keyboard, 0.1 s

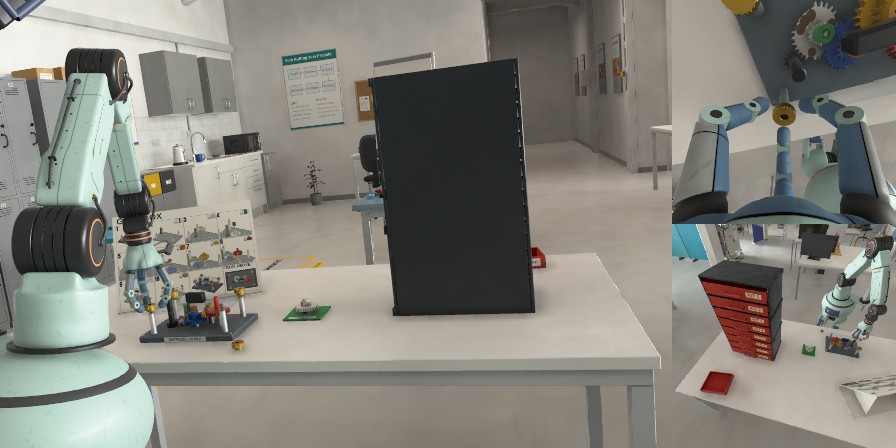R -501 381 1463, 0 100 -1, 49 -1 -87, 40, tips 0 -28 147, 24 14 147, -24 14 147. Base. Camera 472, -2 16 99, 99 12 0

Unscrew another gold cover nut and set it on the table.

> x3 thumb 0 2 0 index -2 -1 1 middle 2 -1 0
